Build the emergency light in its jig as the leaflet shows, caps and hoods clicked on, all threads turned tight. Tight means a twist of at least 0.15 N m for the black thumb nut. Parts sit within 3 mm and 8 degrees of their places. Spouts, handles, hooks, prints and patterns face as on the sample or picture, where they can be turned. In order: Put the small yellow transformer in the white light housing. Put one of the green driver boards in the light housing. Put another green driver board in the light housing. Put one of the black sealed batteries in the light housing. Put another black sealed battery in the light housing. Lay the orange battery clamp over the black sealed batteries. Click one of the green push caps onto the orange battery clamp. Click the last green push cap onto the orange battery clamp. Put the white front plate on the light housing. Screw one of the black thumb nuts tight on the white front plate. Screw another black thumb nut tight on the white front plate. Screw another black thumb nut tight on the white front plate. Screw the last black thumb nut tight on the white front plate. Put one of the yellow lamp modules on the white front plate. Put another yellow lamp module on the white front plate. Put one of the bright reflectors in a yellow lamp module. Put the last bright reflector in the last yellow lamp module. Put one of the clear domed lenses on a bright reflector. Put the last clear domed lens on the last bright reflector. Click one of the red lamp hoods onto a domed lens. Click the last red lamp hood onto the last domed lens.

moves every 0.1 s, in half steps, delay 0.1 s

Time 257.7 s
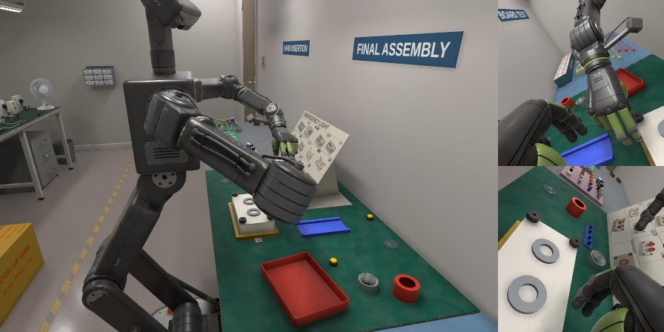C522 R519623461499600508496492600027t515530623i524573625m506572626r490540566l479540559e514555360 L529596495500594465469534589061t515491625i523415626m506416625r490460566l478461560e476541589

R454500485500468500500t499490501
R451500507499468502500t503492501e517496516
R461498529499466502500t505496501
R478500541499466502500t506501500
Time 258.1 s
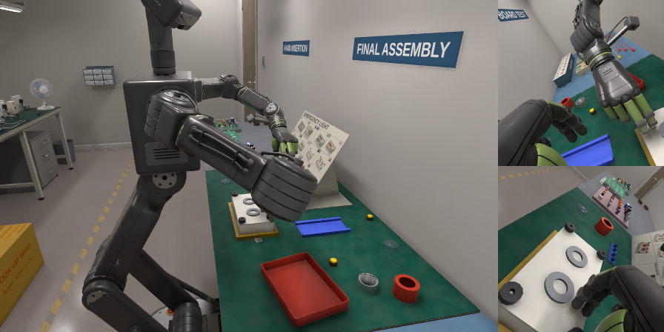C522 R511623459497600508472492596042t510516624i524573625m506572626r490540566l479540559e516554363 L529596495500594465470533589061t515491625i523415626m506416625r490460566l478461560e476541589

R507500540500468500500t505506500
R532500527501468498500t501510499
R541498500501466498500t494509499
R537500475501466498500t491504500
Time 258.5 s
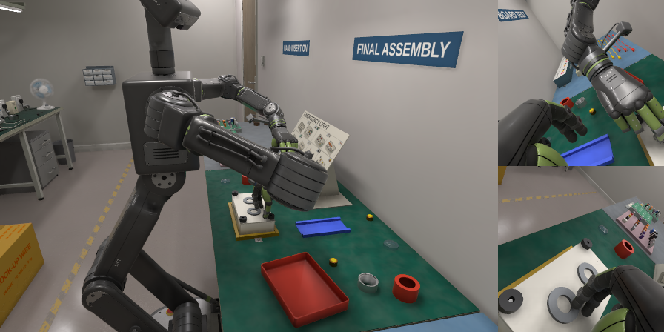C522 R512623465495600507450492586033t525524624i524573625m506572626r490540566l479540559e522556371 L528595495500594465470534589061t515491625i523415626m506416625r490460566l478461560e476541589

R519502456501466498500t489495501
R504502451500470500500t489488502
R499502462498480499500t492479504
Rt494472505
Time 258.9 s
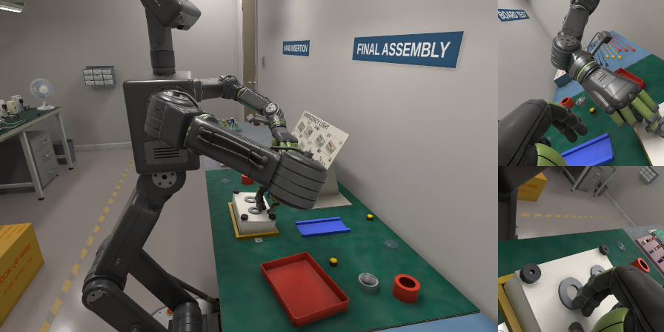C522 R513623459493600506432490573014t515543619i524573625m506572626r490540566l479540559e521556370 L529596496500594465469534589061t515491625i523415626m506416625r490460566l478461560e476541589

Rt496466506
Rt496462506
R513508490t497459505
R498510504t497456504
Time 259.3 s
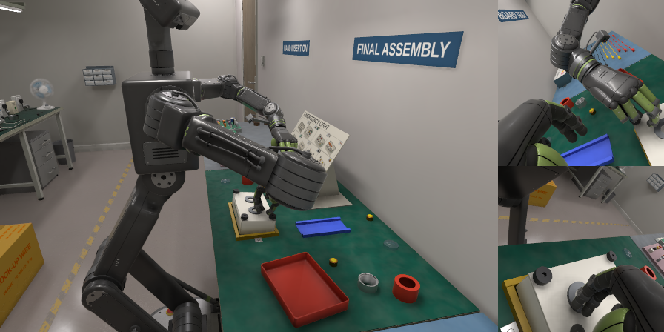C522 R512622458493600506430491571018t514539620i524573625m506572626r490540566l479540559e521555370 L528595495500594465470534589061t515491625i523415626m506416625r490460566l478461560e476541589

R470508529t498454503e516500524
R459506539t499455501
R478500521t500464498
R498490504t499475497
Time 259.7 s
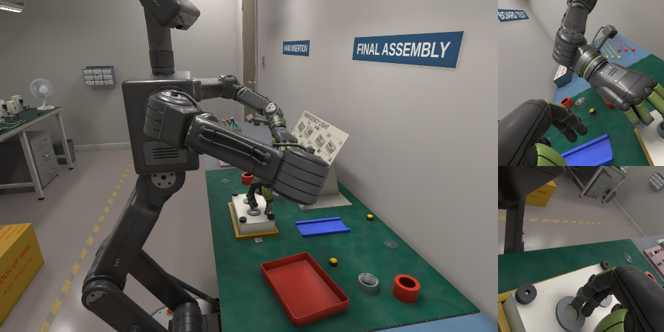C522 R506621464494600505430492571047t514510625i524573625m506572626r490540566l479540559e524555375 L529596495500594465469534589061t515491625i523415626m506416625r490460566l478461560e476541589

R505480493t499483497
R513480484499502497500t499488498
R526488474495502496500t501516501
R537496464494500493500t502526502
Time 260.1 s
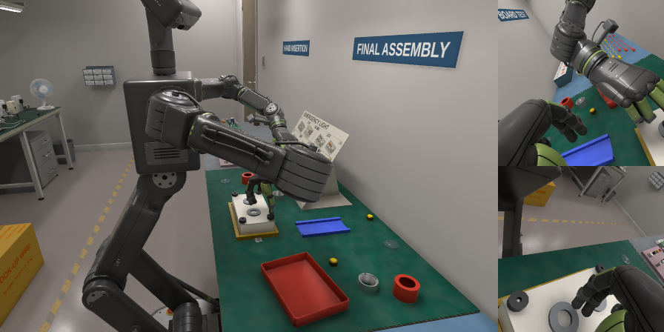C522 R508618462495600505431493572064t513494623i524573625m506572626r490540566l479540559e523553372 L529596495500594465469533589061t515491625i523415626m506416625r490460566l478461560e476541589

R543500460492500492500t501524501
R536504468493500495500
R516512483t500506499
R502520494498500499500
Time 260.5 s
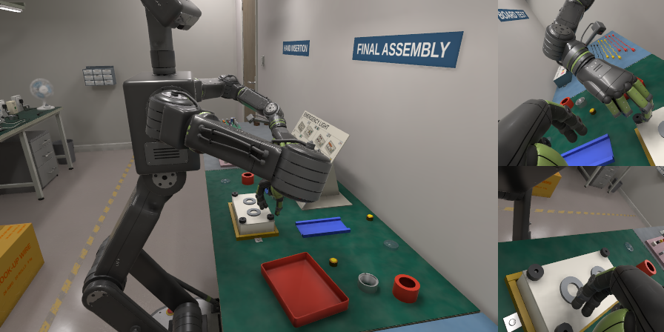C522 R516619455499600500431499572038t515520625i524573625m506572626r490540566l479540559e522552369 L529596495500594465469534589061t515491625i523415626m506416625r490460566l478461560e476541589

R498524499
R497518501
R498510499
hold
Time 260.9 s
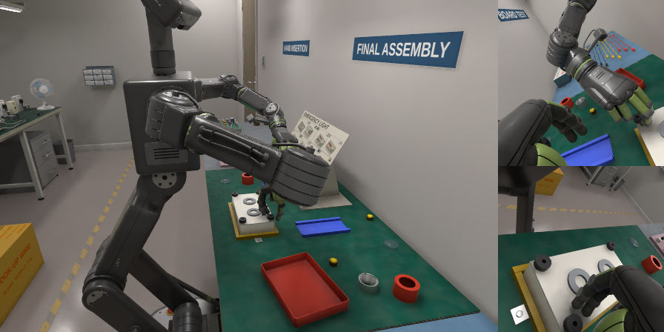C522 R516623455499600500431499572036t515521624i524573625m506572626r490540566l479540559e522554370 L529596495500594465469534589061t515491625i523415626m506416625r490460566l478461560e476541589

R498498499
hold
R487498501504500502500
R462498503510498507500e491506490
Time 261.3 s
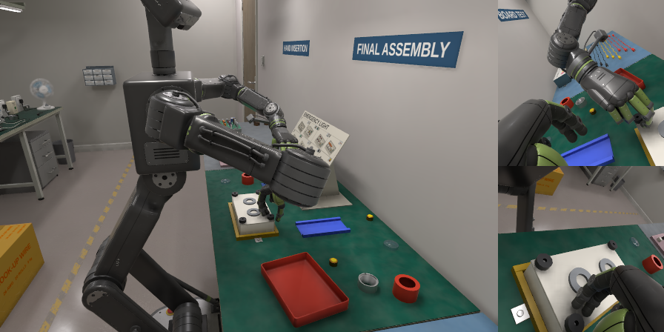C522 R515623455498600501431498572036t515521624i524573625m506572626r490540566l479540559e521554370 L529596495500594465469534589061t515491625i523415626m506416625r490460566l478461560e476541589

R447498512511496509500e495508496
R452498525
R474498539501496503500
R508498547500496500500t499506500
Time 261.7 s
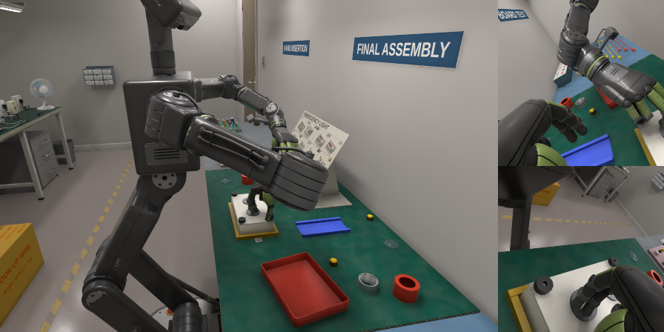C522 R507623460494600505429492570040t518518625i524573625m506572626r490540566l479540559e522556372 L529595495500594465470533589061t515491625i523415626m506416625r490460566l478461560e476541589

R533498534500496500500t497505500
R549500504501496498500t493501500
R540502474501496498500t494496500
R520502454500496500500t496494501
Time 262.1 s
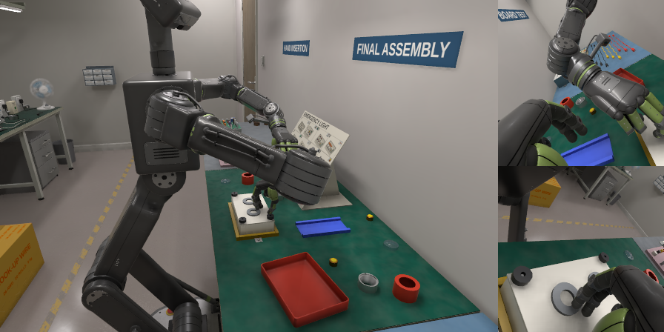C522 R514623462494600505427492568031t513527624i524573625m506572626r490540566l479540559e524557375 L529596496500594465469534589061t515491625i523415626m506416625r490460566l478461560e476541589

R491498455500496500500t499494501
R466498468500496500500t502493501
R454498491500496500500t504496501e496496494
R455498520500496500500t506500500e511498516
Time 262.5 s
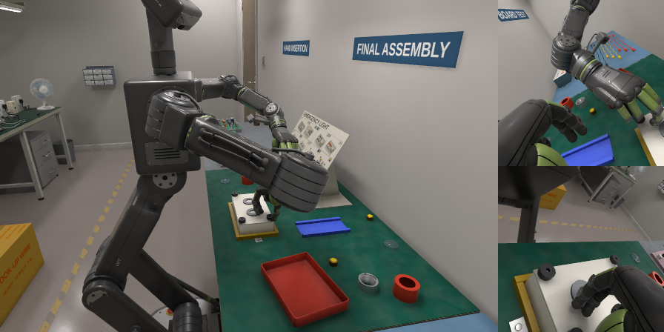C522 R510623456494600505425492566043t510515625i524573625m506572626r490540566l479540559e521556370 L529595495500594465469533589061t515491625i523415626m506416625r490460566l478461560e476541589

R473498538500496500500t506505500
R504498547500496500500t503508499
R532498538500496500500t498509499
R548498510501496498500t493505499
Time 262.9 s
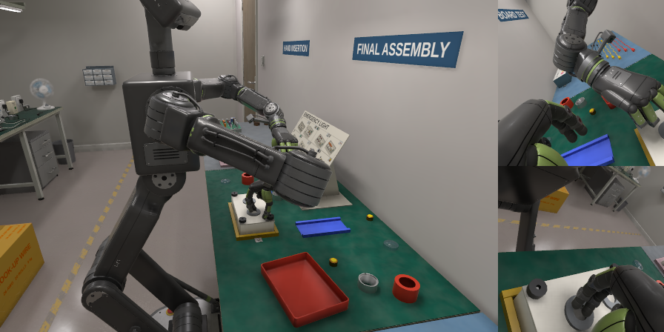C522 R508623463493600504423492564032t523526624i524573625m506572626r490540566l479540559e525557377 L528595495500594465470533589061t515491625i523415626m506416625r490460566l478461560e476541589

R545500480501496498500t491498500
R525502458500496500500t493493501
R496500453500496500500t496489502
R468500462500496500500t501489502
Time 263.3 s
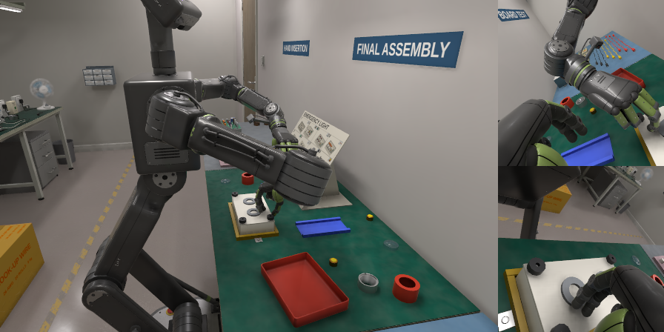C522 R514623458494600505422492562032t509526623i524573625m506572626r490540566l479540559e523556373 L529596495500594465469534589061t515491625i523415626m506416625r490460566l478461560e476541589

R453502484500496500500t505491502
R451500514499496502500t508497501e508498512
R467500536499496502500t510504501e520502535
R493500547499494502500t512514501
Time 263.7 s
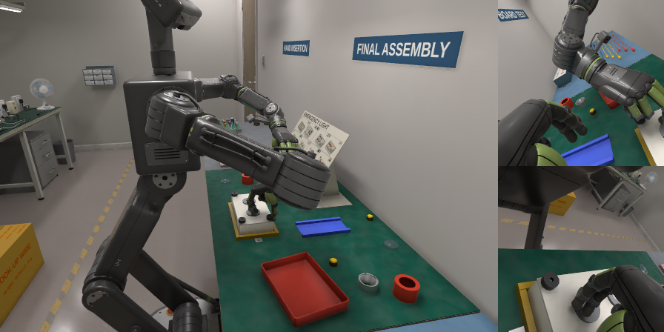C522 R508623459494600505420493559057t510501624i524573625m506572626r490540566l479540559e523556374 L529596495500594465469533589061t515491625i523415626m506416625r490460566l478461560e476541589

R516500538t510523501
R531500513501496503500t503530500
R531502489502496501500t498532498
R517502470502496501500t496529497
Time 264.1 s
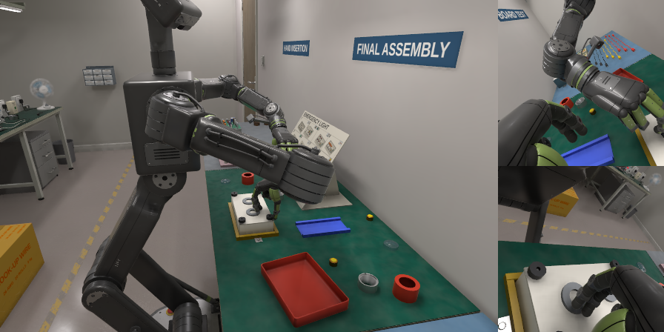C522 R514623461494600504418493557041t521516625i524573625m506572626r490540566l479540559e525556377 L529596495500594465470533589061t515491625i523415626m506416625r490460566l478461560e476541589

R494500463501496503500t496522496
R468498469501494503500
R451498488t500511497
R444498513500496500500e506498511
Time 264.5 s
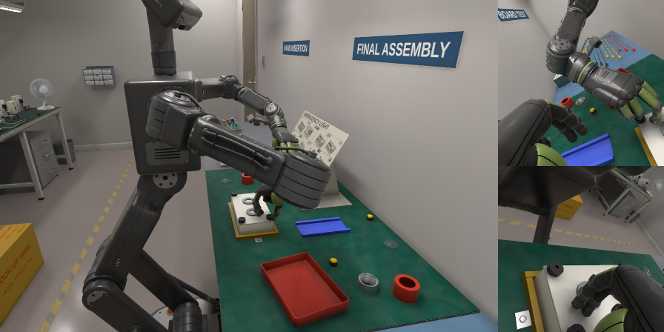C522 R511623455494600505417492555036t511521624i524573625m506572626r490540566l479540559e522556372 L529596495500594465469533589061t515491625i523415626m506416625r490460566l478461560e476541589

R456498536499496502500t505514497e518502534
R484500552498494504500t507522497
R510500548500494504500t504530496
R526498526t498536495
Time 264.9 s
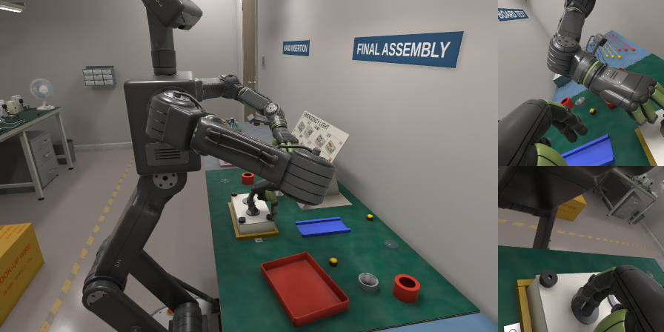C522 R510623460493600502415493553051t526506625i524573625m506572626r490540566l479540559e526556379 L529596494500594465470533589061t515491625i523415626m506416625r490460566l478461560e476541589

R529500499504496502500t494537494
R518500479504494500500t490534493
R506498476t488527493
R498496488t488520494
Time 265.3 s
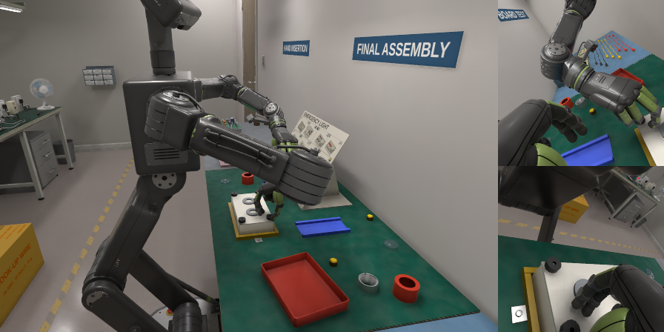C522 R515624456493600503414493550026t523531623i524573625m506572626r490540566l479540559e524556376 L529596495500594465469533589061t515491625i523415626m506416625r490460566l478461560e476541589

Rt488514495
Rt489510496
Rt490508497
R493494506t490505498
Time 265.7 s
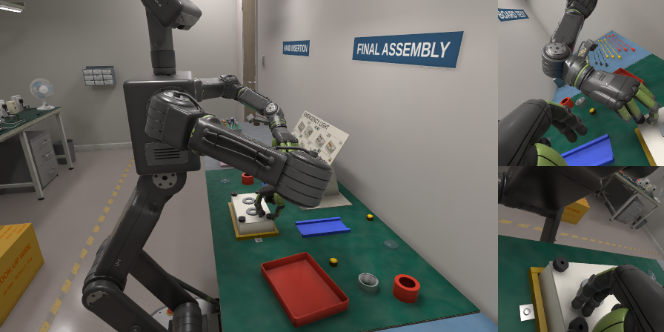C522 R514624455493600504414492550024t516533622i524573625m506572626r490540566l479540559e524556375 L529596494500594465469533589061t515491625i523415626m506416625r490460566l478461560e476541589

R489492500t491504498
R488488497t492502499
R492480499t494500499
R497474501t497499500
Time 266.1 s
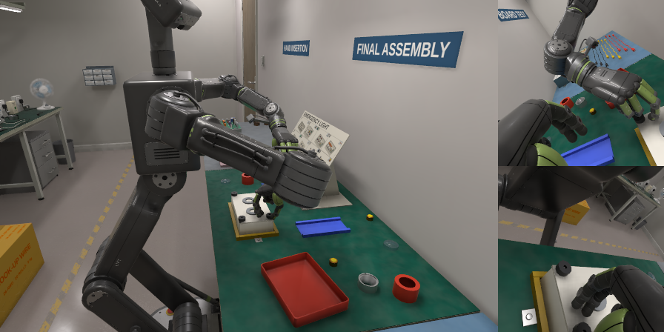C522 R513622453493600504414492550027t509530622i524573625m506572626r490540566l479540559e523556373 L529596495500594465469533589061t515491625i523415626m506416625r490460566l478461560e476541589

R498472504500498500500t499498500
R505478504497498497500t504493502
R515488511494500489500t506492502e514482517
R517502512492500488500t506493502e515484520
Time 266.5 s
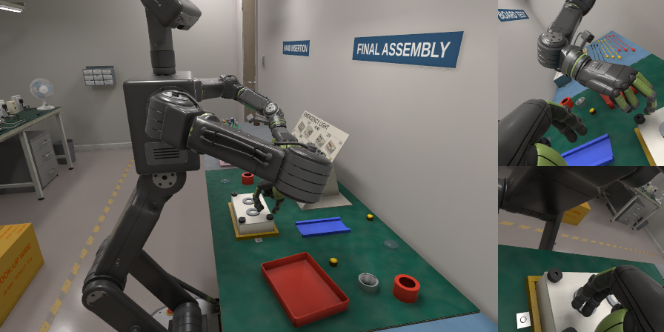C522 R515618455496600502413496550032t511525624i524573625m506572626r490540566l479540559e524553374 L529596495500594465469533589061t515491625i523415626m506416625r490460566l478461560e476541589

R510514507
R502520501499500497500
R498522499t501499500
R496518498
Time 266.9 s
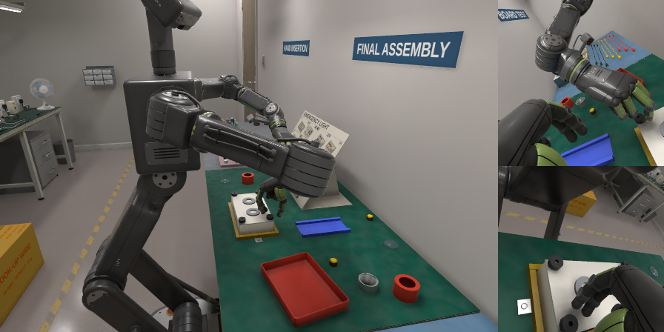C522 R516622456499600500413500550036t515522625i524573625m506572626r490540566l479540559e525554377 L529596495500594465469534589061t515491625i523415626m506416625r490460566l478461560e476541589

R498510499
R498502499
hold
hold
R496502500t500506500i500496500m500494500
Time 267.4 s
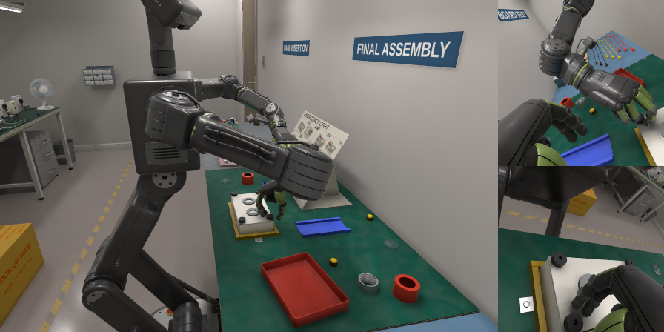C522 R516623456500600500413500550036t515521625i524573625m506572626r490540566l479540559e525554377 L529596495500594465469534589061t515491625i523415626m506416625r490460566l478461560e476541589

R496506500
R496506500i500496500m500494500
Rt500505500i500496500m500494500
Rt500505500i500496500m500494500
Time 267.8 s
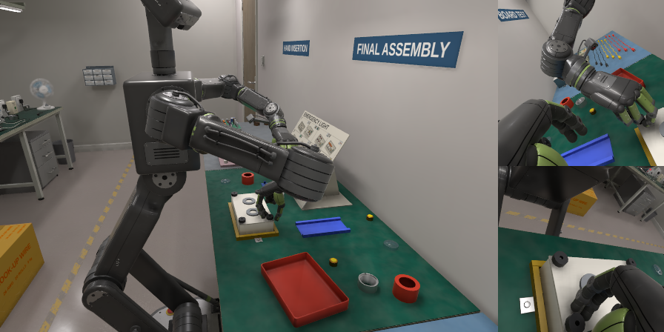C522 R516624456499600500413500550024t515527625i524568625m506565625r490540566l479540559e525555377 L529596495500594465469534589061t515491625i523415626m506416625r490460566l478461560e476541589

Rt500505500i500496500m500495500
Rt500505500i500496500m500494500
Rt500500499i500496500m500500499
R500500500500502500500t500500499i500495500m500500499
R500500500500506500500t500507498i499498499m500496498
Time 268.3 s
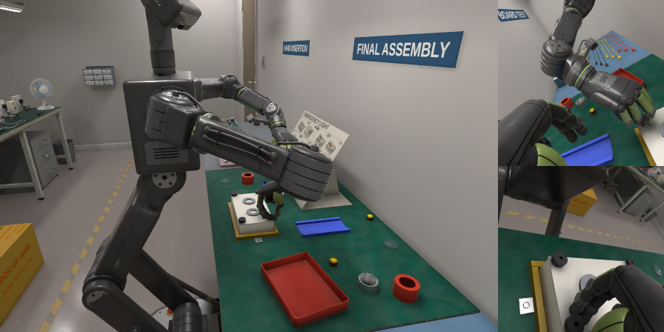C522 R516624456499600500413500550017t515530625i524563626m506562626r490540566l479540559e525555377 L529596495500594465469534589061t515491625i523415626m506416625r490460566l478461560e476541589

R501498498500514500500t501517495i499494498m499490497r500501498l500500498
R499498497500524500500t503526491i498490496m499487495r500500497
R499498497500544500500t503523492r500500497l500500497
R499498497501564498500t504524491i498489496m499487494r500500497e474490454
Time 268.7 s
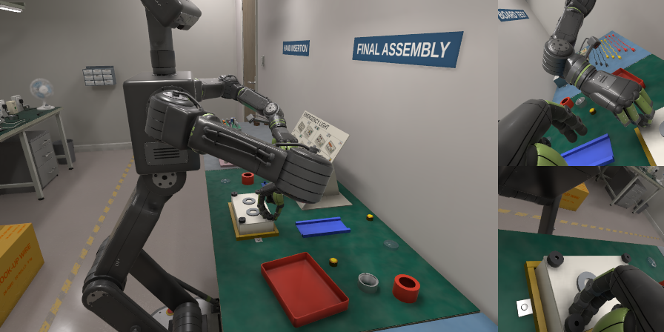C522 R516625456499600500421499561013t513533624i524563625m506561625r490540564l479540557e523555372 L529596495500594465469534589061t515491625i523415626m506416625r490460566l478461560e476541589

R499498497501572498500t506525491i498489496m499486494r500500497l501501498
R499500497500574500500t509524491r500500497l501501498
R499500497500576500500t512523491i497489496r500500497l500501498
R499500497498576499500
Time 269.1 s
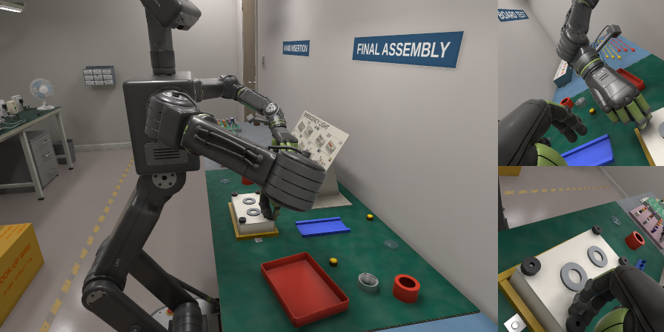C522 R515625455499600500463500593011t507535623i525561624m505561625r490540560l479541554e516553362 L529595495500594465469533589061t515491625i523415626m506416625r490460566l478461560e476541589

R500500500498576499500t515524491i497491497m500485493r500501497l500500498
R501500498500574500500t517524491m500484493l500501498
R500500496500574500500t519524491
R500500496500574500500t521524490r499501499l500501498
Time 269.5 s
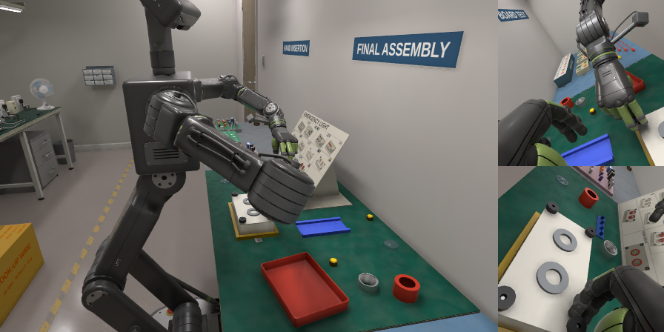C522 R515624456499600500515500599010t505535623i524559624m506561625r490541557l478541552e510559358 L529596495500594465469534589061t515491625i523415626m506416625r490460566l478461560e476541589

R501498498500552500500t523525490
Rt522523491i497490497r499501499
R497498501
Ri496488495m500489494r500502499
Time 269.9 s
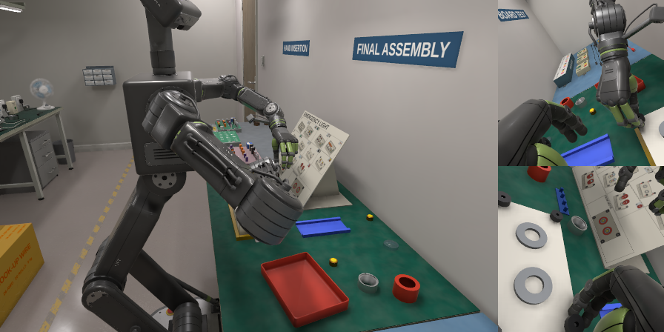C522 R515624455499600501543500590008t507536623i525561625m505557625r490542556l478542551e508563357 L529596495500594465469533589061t515491625i523415626m506416625r490460566l478461560e476541589

Rt514519493i497490496m500491495r500501500
Rt507507499i499496499m500497499
R497496501t500499500i501501500m500501500r500499500
Rt500497500i500503500m500503500r500499500
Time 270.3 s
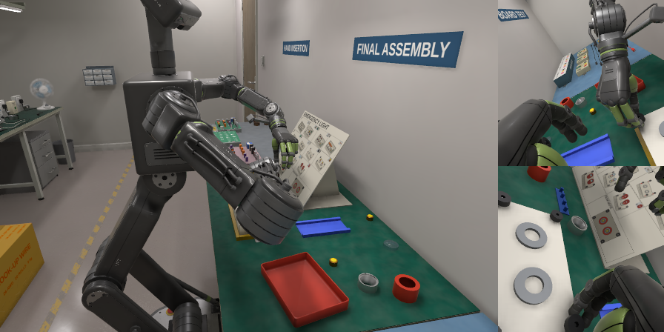C522 R515624455499600500543500591009t506535623i524561625m505558625r490543556l478542550e508563357 L529596495500594465469533589061t515491625i523415626m506416625r490460566l478461560e476541589

R497496501t501496500i500505500m500504500
R497496501499494497500t506490501i500510501m500510500r500499502l500500503
R498498499499484497500t509489501i499507501m501510500r500499506l500499503
R498500499500460500500t507493501i499502500m501506500r500499505l501498506
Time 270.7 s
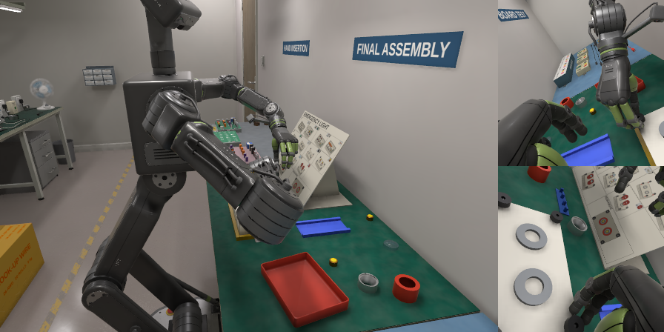C522 R515624456500600500540500592024t509528624i525569625m505566625r490541557l478542552e508562357 L529596495500594465469533589061t515491625i523415626m506416625r490460566l478461560e476541589

R498500499499434502500t504499501l500499503
R500498500500424500500r500500502e543434521
R502498501500426500500r500500502l500500502
R503498499500430500500r500500502
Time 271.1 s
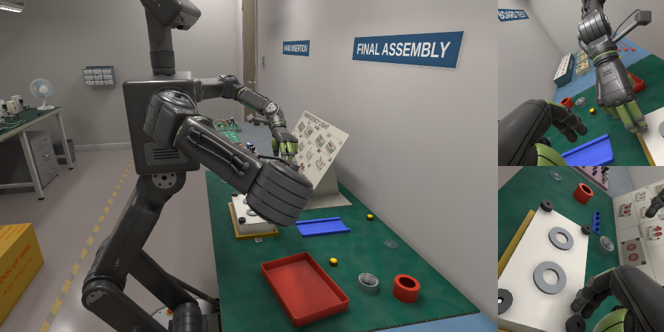C522 R515624455500600500494500600029t514524625i524569625m506569625r490541562l478541556e516551361 L529596495500594465469533589061t515491625i523415626m506416625r490460566l478461560e476541589

R499498502500426500500r500500502
R497496501500416500500r500500502l500500501
R497496503501420503500r500500502
R497496503501452503500
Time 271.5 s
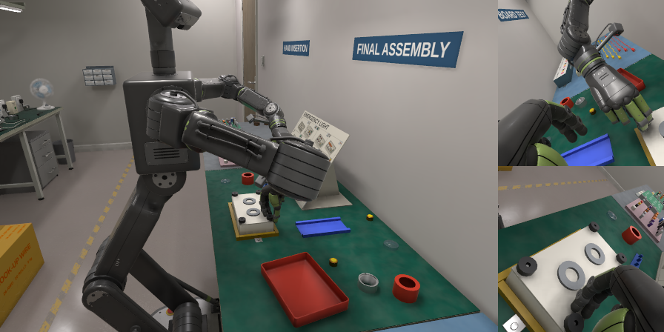C522 R516624455500600499441501581029t515525625i524569625m506569625r490541565l478540558e522550370 L529596495500594465469533589061t515491625i523415626m506416625r490460566l478461560e476541589

R496498500502484501500r500500501l501499501
hold
R497500497500500500500
Rl500500501
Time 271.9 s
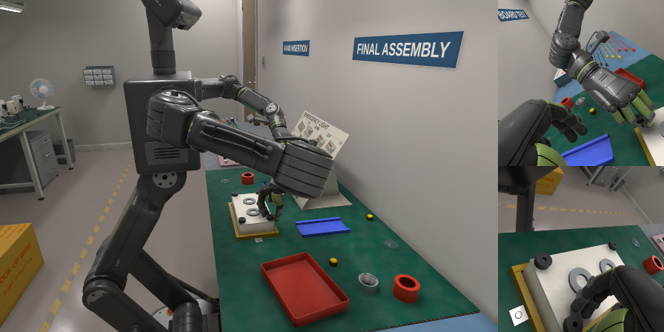C522 R516624456499600500430499572029t515525625i524569625m506569625r490540566l479539559e523551371 L529596495500594465469534589061t515491625i523415626m506416625r490460566l478461560e476541589

hold
hold
Rt500504499i500499500m500498500
R499500497501502498500t500506499i500496500m500496500
Rt500506500
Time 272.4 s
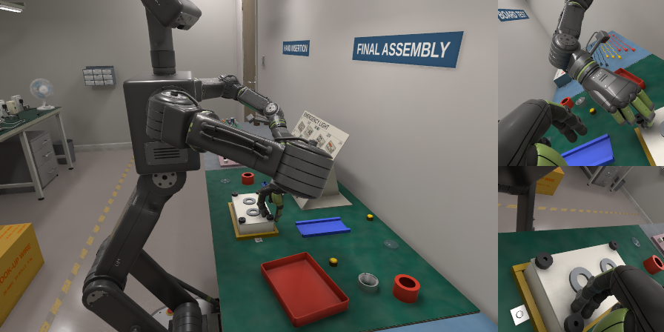C522 R516624456499600500430499572026t515527624i524568625m506568625r490540566l478539560e523551371 L529596495500594465469534589061t515491625i523415626m506416625r490460566l478461560e476541589

Ri500496500m500496500
R498498499498502499500t500503500i500496500m500496500
R498498499498506499500t500504500i500501500m500496500
R500498500500512500500t500502500m500496500
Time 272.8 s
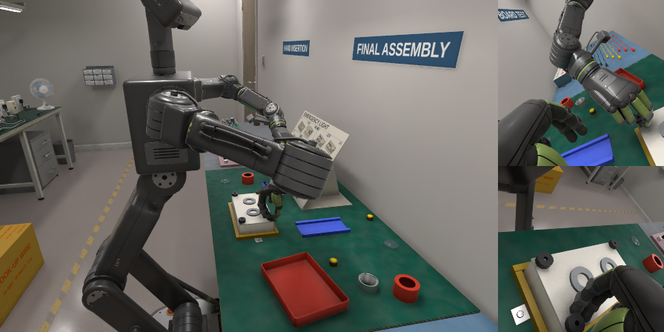C522 R516624455500600499432500573018t515531625i524564625m506563625r490540566l478539560e523551371 L529596495500594465469534589061t515491625i523415626m506416625r490460566l478461560e476541589

R498500499500522500500t501500500m500495500
R498500499500544500500t501506498i499496499m500498499
R499500497500564500500t502516495i499491498m499494497r500500498l501500498
R498500495500574500500t503526490i498488497m499491495r500500497
